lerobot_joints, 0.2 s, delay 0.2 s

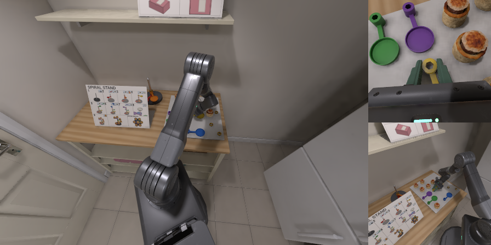R joints 49 65 67 49 63 57, 511 -352 870, 47 48 -74, 72 -70 0, 28. Torso joints 541. Base. Head -24 50. Camera -98 -34 1578, 59 -26 -77, -41 -91 0
{"j1.pos": 48.7, "j2.pos": 64.8, "j3.pos": 66.8, "j4.pos": 48.7, "j5.pos": 62.9, "j6.pos": 56.6, "grip.pos": 25, "t1.pos": 541.1, "forward.pos": 0.0, "left.pos": 0.0, "turn_left.pos": 0.0, "pan.pos": -24.1, "tilt.pos": 50.0}

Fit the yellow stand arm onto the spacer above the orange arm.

{"j1.pos": 47.5, "j2.pos": 61.2, "j3.pos": 67.5, "j4.pos": 48.0, "j5.pos": 64.2, "j6.pos": 59.7, "grip.pos": 0, "t1.pos": 541.1, "forward.pos": -0.1, "left.pos": 0.0, "turn_left.pos": 0.0, "pan.pos": -24.2, "tilt.pos": 49.9}
